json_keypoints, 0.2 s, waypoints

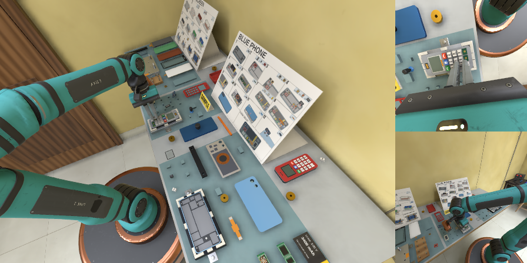R 200 296 52, 10 -23 -97, -92 -39 0, 8. Camera 496 -282 646, -13 62 -77, 99 2 -15
{"arm": {"points": [188.1, 324.2, 168.0, 213.1, 301.5, 52.0, 187.5, 290.6, 52.0]}}

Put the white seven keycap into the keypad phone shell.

{"arm": {"points": [187.4, 325.5, 163.2, 211.2, 302.4, 47.2, 187.7, 292.3, 47.2]}}
